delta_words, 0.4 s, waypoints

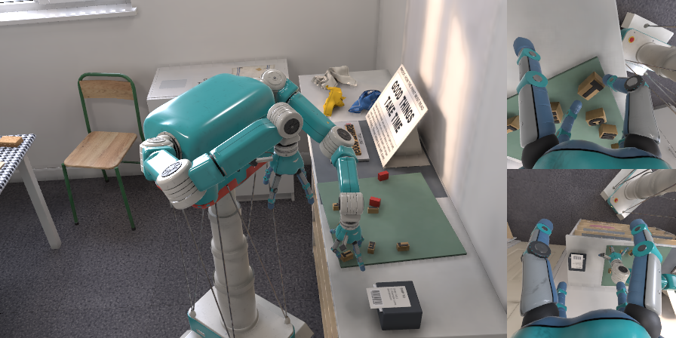R 26 850 1085, 0 100 1, 63 0 78, 126, tips 0 -73 123, 72 0 123, 0 72 123, -72 0 123. L 216 1251 1249, -2 100 5, -91 0 -41, 48, tips 0 30 123, 91 0 113, 0 -31 123, -94 0 110. Base. Camera 1288, -4 58 81, 100 8 0

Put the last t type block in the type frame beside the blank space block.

R up 1 tipaway 0 L left 1 down 8 tipaway 0 close 16t500491500i505500495m500508500r497500497 B500500501
